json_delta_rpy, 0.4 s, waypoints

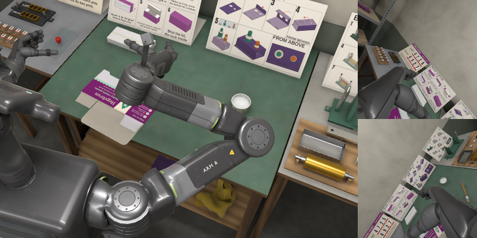R 440 -134 1264, 76 60 -24, 51 -78 -36, 96, tips 15 -12 123, 21 106 124, 4 106 125, -13 107 122, -28 104 102. L 502 235 1122, 75 -64 -17, -64 -77 6, 96, tips 15 12 123, 21 -106 124, 4 -106 125, -13 -107 122, -28 -104 102. Base. Camera -285 -399 1976, 57 14 -81, 26 -97 1

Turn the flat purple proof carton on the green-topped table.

{"right": {"position": {"x": 9.6, "y": -3.0, "z": -3.6}, "rotation": {"roll": 0.2, "pitch": 0.4, "yaw": 0.1}, "thumb": {"thumb_x": 0.0, "thumb_y": 0.1, "thumb_z": 0.0}}, "left": {"position": {"x": 8.6, "y": -2.9, "z": -2.8}, "rotation": {"roll": 0.1, "pitch": 0.4, "yaw": 0.0}}, "base": {"forward": 84.4, "left": -25.7, "turn_left": -8.2}}
